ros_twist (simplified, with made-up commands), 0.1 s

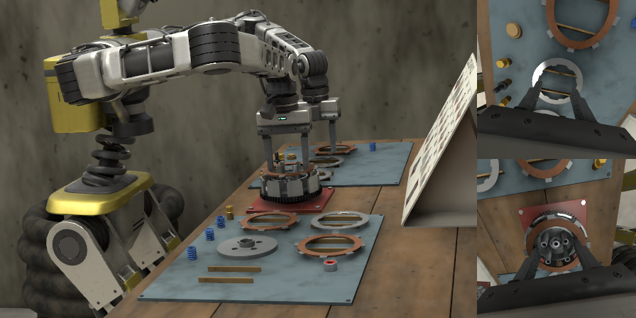R 380 6 76, 0 0 -100, -100 -10 0, 65. L 387 299 45, 1 0 -100, 100 1 1, 55. Base. Camera 801 -1585 471, -31 93 -22, 95 29 -10

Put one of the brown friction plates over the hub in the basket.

right_twist: {linear: {x: 0.000, y: -0.007, z: -0.017}, angular: {x: 0.00, y: 0.00, z: 0.00}}
right_gripper: {position: 0.070}
left_twist: {linear: {x: 0.000, y: 0.000, z: 0.000}, angular: {x: 0.00, y: 0.00, z: 0.00}}
left_gripper: {position: 0.055}
cmd_vel: {linear: {x: 0.000, y: 0.000}, angular: {z: 0.00}}
